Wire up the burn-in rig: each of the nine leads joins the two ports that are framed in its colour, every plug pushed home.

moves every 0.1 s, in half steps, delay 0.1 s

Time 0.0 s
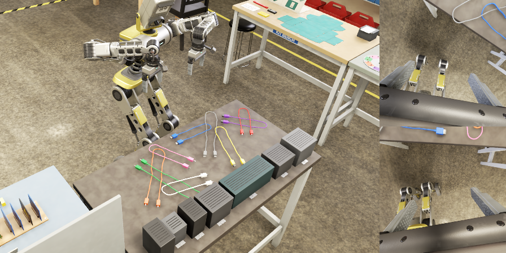C540 R472764634500600500446500416110e401721637 L527766683500600500446500416110e546724751

hold
R500496500 L500496500
R500484500e500484500 L500484500e500484500
R500466500e500466500 L500466500e500466500
R500452500e500454500 L500452500e500454500
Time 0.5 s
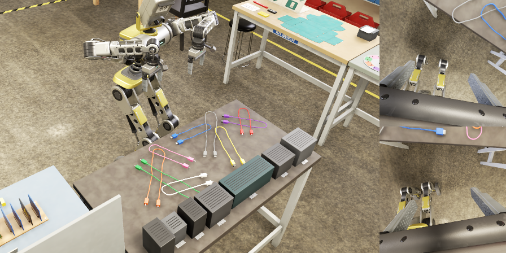C540 R472761634500600500446500416110e401720638 L527763683500600500446500416110e546723751

R500446500e501450502 L500446500e497452499
R500448500e501452502 L500450500e497454499
R500454500e501456502 L500454500e498456501
R500462500e500460500 L500460500e500460500
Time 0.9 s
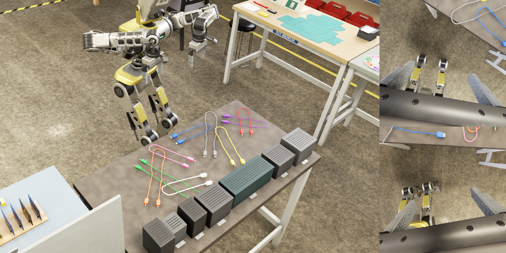C540 R472749634500600500446500416110e401707638 L527751683500600500446500416110e545710751

R500462500e500460500 L500462500e500460500
R500462500e499460498 L500462500e502460499
R500466500e499462496 L500466500e503460501
R500480500e499472496 L500480500e504470501
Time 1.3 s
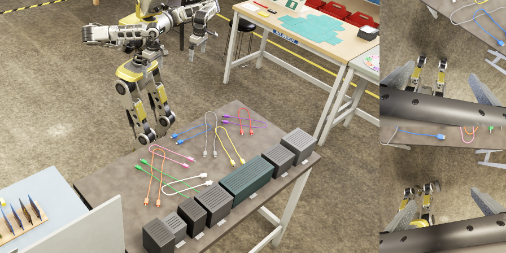C540 R472741634500600500446500416110e401699638 L527743683500600500446500416110e545702751

hold
hold
hold
L500496500
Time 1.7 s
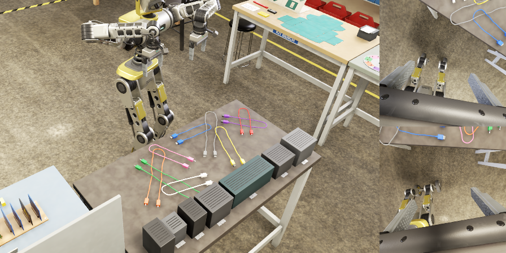C540 R472741634500600500446500416110e401697637 L527743683500600500446500416110e546700751

hold
R500498500 B500500498
L500500500 B500500491
B500500481
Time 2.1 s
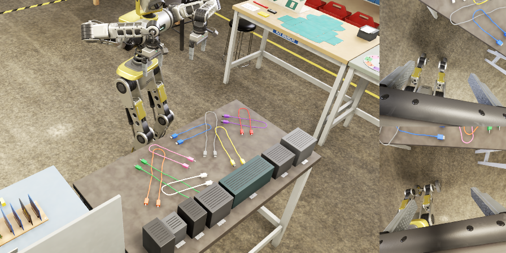C540 R471740634500600500445500416110e400697637 L527742683500600500446500416110e546700751

B500500470
B500500460
R498500501 L497500499 B500500451
B500500442
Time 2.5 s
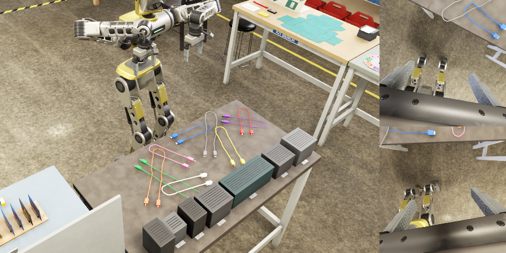C540 R458740632500600500436500423110e388697644 L519742674500600500436500423110e545700740

R497500499 B500500435
R497500499 B500500429
B500500425
B500500421
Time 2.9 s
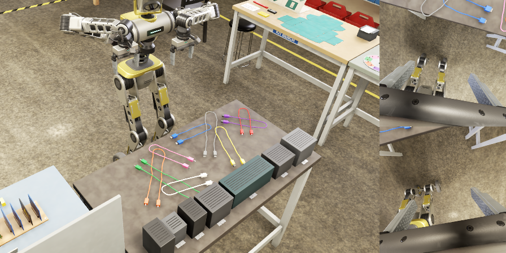C540 R437740632500600500423500436110e373698655 L504742663500600500424500435110e543700726

B500500419
B500500419
B500500420
B500500423
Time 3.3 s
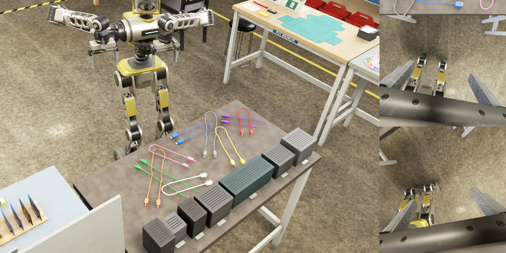C540 R406740640500600500409500459110e348698682 L480742652500600500409500458110e532700699

B500500427
B500500432
B500500439
B500500447
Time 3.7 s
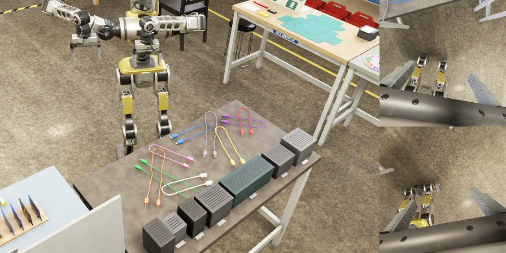C540 R385740651500600500402500478110e337698704 L459742648500600500403500477110e521700684

B500500456
R502500499 B500500465
B500500476
L502500499 B500500486
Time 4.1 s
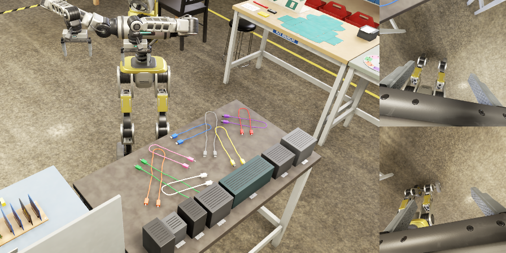C540 R375740659500600500401500489110e333697716 L448742647500600500401500488110e513700676

R502500499 L504500499 B502500496
B508500500
R501500497 B518500501
B528500500
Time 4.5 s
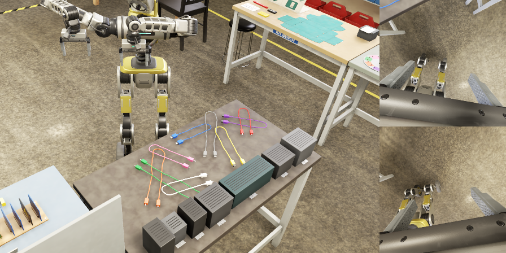C540 R375740658500600500401500489110e333697716 L448742646500600500401500489110e513700675

B538500500
B546500500
B553500500
B559500500
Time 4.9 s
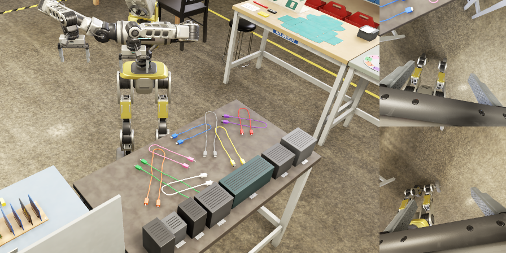C540 R377740641500600500401500489110e335697701 L450742629500600500401500489110e515700660

B564500500
B568500500
B570500500
B570500500
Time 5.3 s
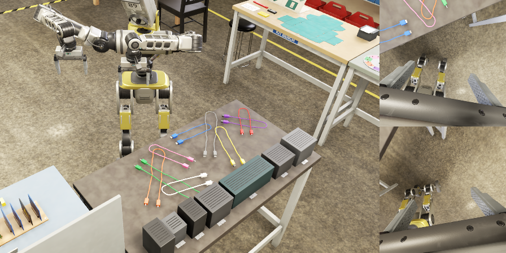C540 R380740609500600500401500489110e339697667 L454742597500600500401500489110e519700626

B569500500
B566500500
B562500500
B557500500
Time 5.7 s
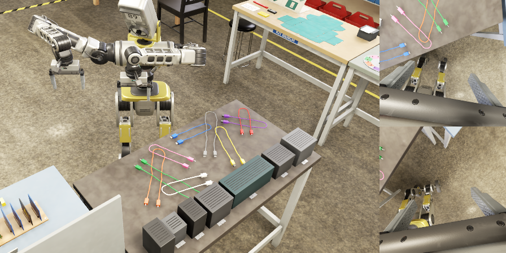C540 R383740584500600500401500489110e341697645 L456743572500600500401500489110e521700604

B551500500
B543500500
B534500500
B524500500
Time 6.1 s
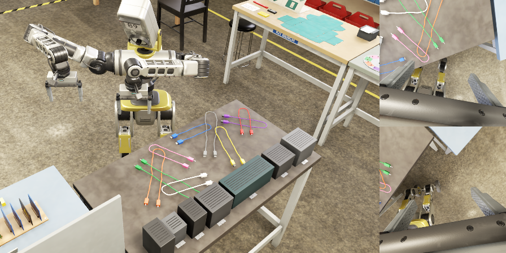C540 R386740563500600500401500489110e343697623 L459743551500600500401500489110e523700582

B514500500
B505500502
B500500513
B499500529
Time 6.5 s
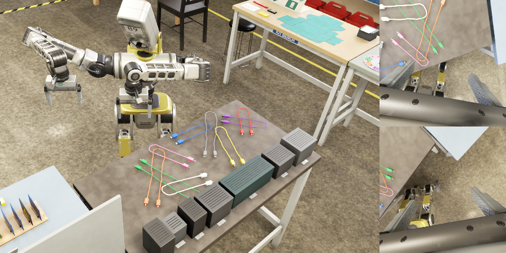C540 R386740558500600500401500489110e344697615 L460743546500600500401500488110e524700575

R504500499 B500500539
B501500534
B501500518
R496500501
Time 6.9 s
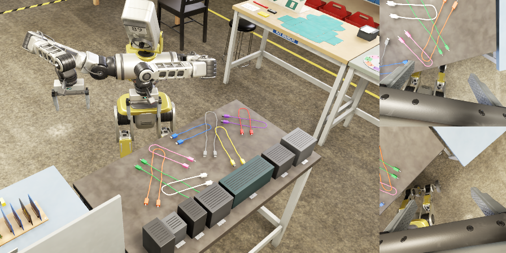C540 R396740551500600500402500479110e348697605 L470742546500600500402500479110e531700581

hold
hold
hold
hold
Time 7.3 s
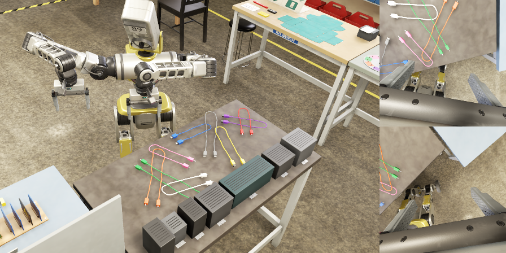C540 R396740551500600500402500479110e348697604 L469742547500600500402500479110e531700582

hold
L499500503501498504500
L499502504503494510500
L497502505507490515500e520504502
L496502508508486518500
